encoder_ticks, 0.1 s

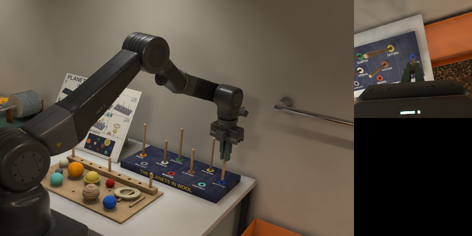R joints 13 68 40 0 66 -2, 755 -224 132, 9 -2 -100, -19 -98 0, 9. Torso joints 534. Base. Camera -483 -713 731, 82 46 -34, 51 -86 7
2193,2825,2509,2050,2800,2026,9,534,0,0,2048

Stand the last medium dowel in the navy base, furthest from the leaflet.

2193,2828,2510,2050,2796,2026,0,534,0,0,2048
